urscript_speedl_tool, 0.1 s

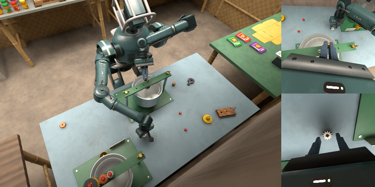R 68 1027 348, 0 100 1, -81 0 -59, 50. L 66 761 616, 15 71 -69, -98 0 -22, 6. Base. Camera 1061, 4 84 55, 100 -5 0

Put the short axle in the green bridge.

speedl(in_tool([0.000, 0.000, 0.000, 0.00, 0.00, 0.00]), a=5) # right
rq_move(139) # right
speedl(in_tool([-0.064, 0.020, 0.055, 0.00, 0.00, 0.00]), a=5) # left
rq_move(255) # left
set_base([0.000, 0.000, 0.00])
